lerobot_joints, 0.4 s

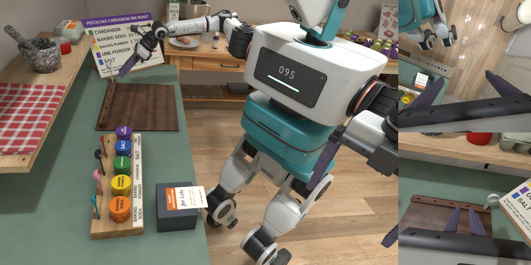R joints 96 130 -104 108 -106 43 15, 278 -705 136, 55 -34 -76, -52 -85 0, 27. L joints 117 66 -84 116 -65 112 -125, 348 301 331, 0 0 -100, 0 100 0, 128. Torso joints 290. Base. Camera 757 314 684, -56 -56 -62, -76 64 11
{"right_j1.pos": 95.8, "right_j2.pos": 129.9, "right_j3.pos": -103.7, "right_j4.pos": 107.6, "right_j5.pos": -105.8, "right_j6.pos": 43.1, "right_j7.pos": 14.8, "right_grip.pos": 21, "left_j1.pos": 117.0, "left_j2.pos": 66.0, "left_j3.pos": -83.6, "left_j4.pos": 115.7, "left_j5.pos": -65.2, "left_j6.pos": 112.4, "left_j7.pos": -124.7, "left_grip.pos": 100, "t1.pos": 290.4, "forward.pos": 0.0, "left.pos": 0.0, "turn_left.pos": 0.0}

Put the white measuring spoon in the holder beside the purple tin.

{"right_j1.pos": 99.8, "right_j2.pos": 126.1, "right_j3.pos": -106.2, "right_j4.pos": 87.6, "right_j5.pos": -91.1, "right_j6.pos": 41.7, "right_j7.pos": -7.2, "right_grip.pos": 21, "left_j1.pos": 117.1, "left_j2.pos": 66.0, "left_j3.pos": -83.6, "left_j4.pos": 115.6, "left_j5.pos": -65.2, "left_j6.pos": 112.4, "left_j7.pos": -124.7, "left_grip.pos": 100, "t1.pos": 290.0, "forward.pos": 0.0, "left.pos": 0.0, "turn_left.pos": 0.0}
